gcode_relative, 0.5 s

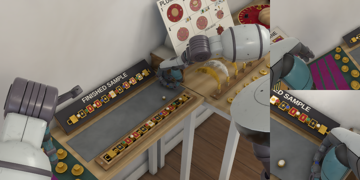R 748 -349 786, -1 11 -99, 100 4 0, 0, tips 24 42 133, 27 70 136, 9 54 85. L 642 321 1079, 0 0 -100, -100 0 0, 119, tips 22 14 152, 30 -130 154, 6 -130 154. Base. Camera 72 514 1689, 55 -53 -64, -73 -69 -5

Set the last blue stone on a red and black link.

T1 G91 G1 X-10.9 Y31.8 Z41.1 A0.1 B-0.1 C-0.1 S0.0
T1 M100 (middle) 0.0 0.0 -3.2
